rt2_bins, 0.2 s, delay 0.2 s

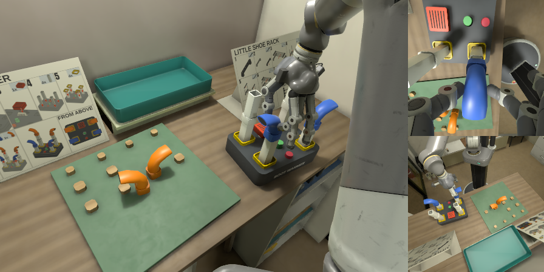R 568 49 256, -9 13 -99, -78 -62 -1, 35, tips 0 -31 175, 30 94 176, 0 27 177, -30 94 176. Camera -29 191 706, 73 6 -69, 16 -98 8

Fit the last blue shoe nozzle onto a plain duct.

0 129 127 126 128 129 127 221 128 128 128 128 128 128 128 128 128 128 128 128
